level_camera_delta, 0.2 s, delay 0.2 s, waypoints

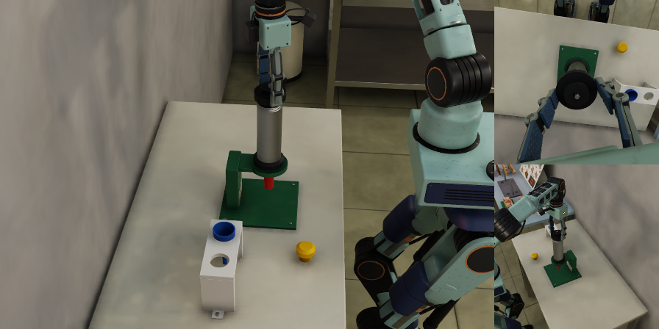R 47 791 1300, 1 100 1, 29 1 -96, 70. Base. Camera 1133, 0 61 79, 100 0 0

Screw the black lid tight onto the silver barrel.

R500513500500501500491 B500499500
